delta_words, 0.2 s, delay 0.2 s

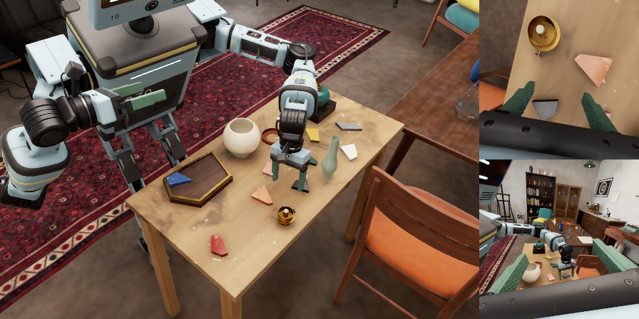R -194 465 684, 81 7 59, 57 -34 -75, 110. L 148 884 810, -1 98 -21, -80 12 59, 80. Base. Camera 1725, 0 70 72, 100 0 0

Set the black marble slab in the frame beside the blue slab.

R right 0 L right 49 down 13 away 18 tipaway 12 ccw 6 tipleft 1
